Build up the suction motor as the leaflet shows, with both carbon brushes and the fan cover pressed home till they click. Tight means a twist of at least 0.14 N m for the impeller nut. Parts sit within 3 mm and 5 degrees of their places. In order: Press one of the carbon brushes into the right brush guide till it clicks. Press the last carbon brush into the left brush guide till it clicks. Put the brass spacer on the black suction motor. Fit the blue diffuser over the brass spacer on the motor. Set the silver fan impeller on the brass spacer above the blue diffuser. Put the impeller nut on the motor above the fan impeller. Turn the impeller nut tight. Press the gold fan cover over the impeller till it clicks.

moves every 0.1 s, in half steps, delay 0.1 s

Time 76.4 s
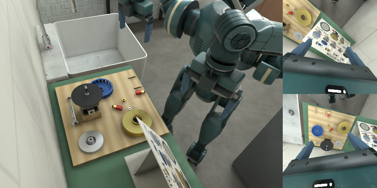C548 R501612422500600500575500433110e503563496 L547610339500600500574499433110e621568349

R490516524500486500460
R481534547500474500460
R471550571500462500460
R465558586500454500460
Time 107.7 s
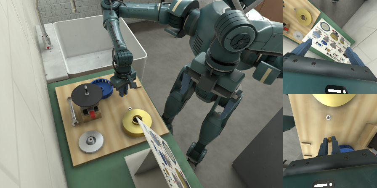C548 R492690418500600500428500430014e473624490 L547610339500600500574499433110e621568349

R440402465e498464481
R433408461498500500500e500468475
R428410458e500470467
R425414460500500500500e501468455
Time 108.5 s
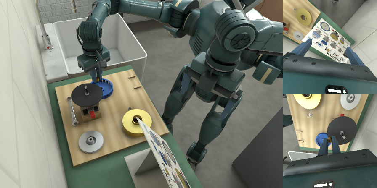C548 R465654403501600500428501430014e473611477 L547610339500600499574499433110e621568349

R460516478
R480524489
R493518496
hold
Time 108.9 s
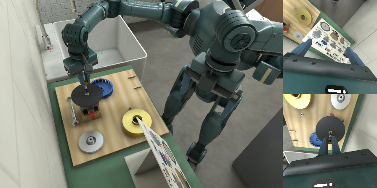C548 R456655398500600500428500430014e474611470 L547610339500600500574499433110e621568349

hold
R500502502
hold
R500506502
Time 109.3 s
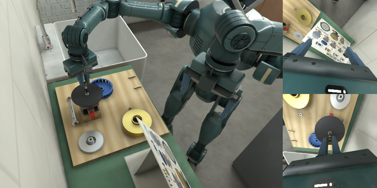C548 R456656398500600500428500430014e474611470 L547610339500600500574499433110e621568349

R500508502
R500512502
R500512500
R500512500
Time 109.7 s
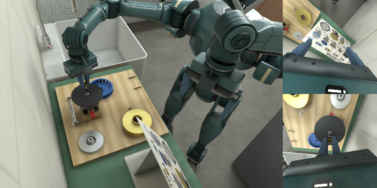C548 R455658398500600500428500430014e474612471 L547610339500600500574499433110e621568349

R500512500
R500514500
R500512500
R500512500
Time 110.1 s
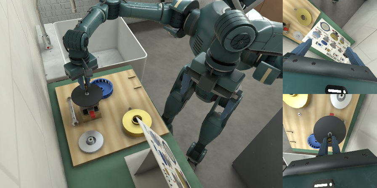C548 R456660398500600500428500430014e474613471 L547610339500600500574499433110e621568349

R500512500
R500512502
R500510502
R500512502
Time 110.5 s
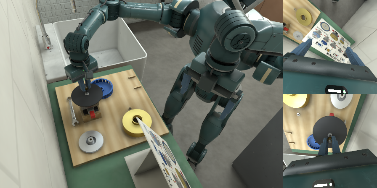C548 R456663398500600500428500430014e473614471 L547610339500600500574499433110e621568349

R500512500
R500512500
R500512500
R500512502
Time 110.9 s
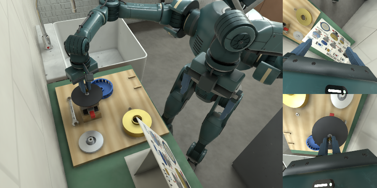C548 R456665398500600500428500430014e473615471 L547610339500600500574499433110e621568349

R500512502
R500512502
R500512502
R500512502
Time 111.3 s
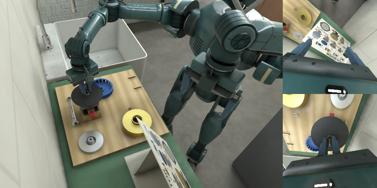C548 R456668398500600500428500430014e473616471 L547610339500600500574499433110e621568349

R500512502
R500510502
hold
hold
R500500500500500500500
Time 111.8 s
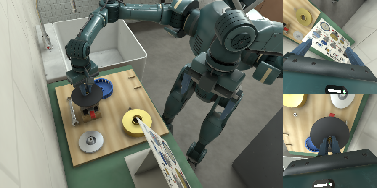C548 R456669398500600500428500430014e473617471 L547610339500600500574500433110e621568349

hold
hold
hold
R500500500500500500533
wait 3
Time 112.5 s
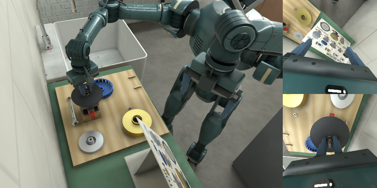C548 R456669398500600500428500430025e473617471 L547610339500600500574499433110e621568349

R500500500
hold
hold
R500484500
